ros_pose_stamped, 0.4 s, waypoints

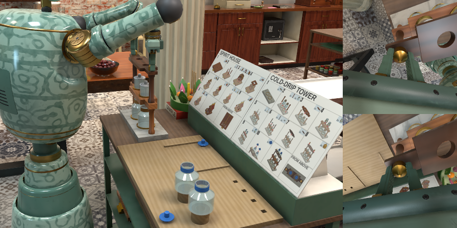R 404 -217 1091, 0 0 -100, 61 79 0, 26. L 540 41 1093, 0 -1 -100, -85 -52 0, 26. Base. Camera -728 -1352 1520, 69 62 -37, 68 -74 2
right_pose: {position: {x: 0.4044, y: -0.2171, z: 1.0913}, orientation: {x: 0.321, y: 0.947, z: -0.001, w: 0.001}}
right_gripper: {position: 0.0259}
left_pose: {position: {x: 0.5396, y: 0.0412, z: 1.0929}, orientation: {x: 0.873, y: -0.488, z: 0.001, w: 0.002}}
left_gripper: {position: 0.0259}
base: {forward: 0.0000, left: 0.0000, turn_left: 0.000}

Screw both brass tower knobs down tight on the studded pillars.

right_pose: {position: {x: 0.4049, y: -0.2171, z: 1.0908}, orientation: {x: 0.322, y: 0.947, z: -0.002, w: 0.001}}
right_gripper: {position: 0.0409}
left_pose: {position: {x: 0.5402, y: 0.0411, z: 1.0924}, orientation: {x: 0.871, y: -0.491, z: 0.001, w: 0.003}}
left_gripper: {position: 0.0409}
base: {forward: -0.0001, left: -0.0002, turn_left: 0.000}
